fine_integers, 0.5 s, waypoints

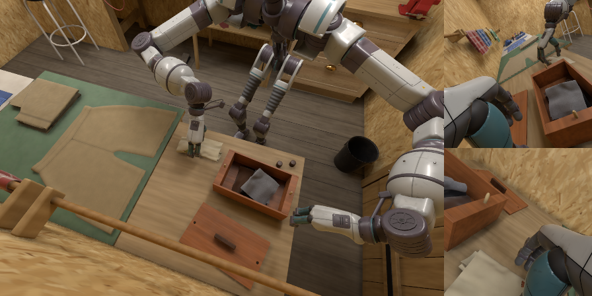R 646 8 850, 0 0 -100, 93 38 0, 61, tips 21 17 153, 30 99 155, 5 99 154. L 709 520 988, 6 -16 -99, -39 90 -17, 44, tips 21 -26 153, 30 -90 155, 6 -90 154. Camera 974 356 1690, -40 -27 -88, -59 81 2
64640,802,84968,17558,26051,-50,6141,2129,1710,15332,2980,9851,15478,515,9931,15430,70883,52009,98829,-6346,30419,-2628,4420,2140,-2560,15301,2981,-9004,15457,557,-9036,15418

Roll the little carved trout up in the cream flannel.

64633,646,82337,17563,26040,-38,6191,2125,1664,15335,2980,9877,15480,618,9926,15428,70903,51986,98848,-6345,30422,-2623,4410,2133,-2573,15302,2984,-8990,15456,555,-9080,15382
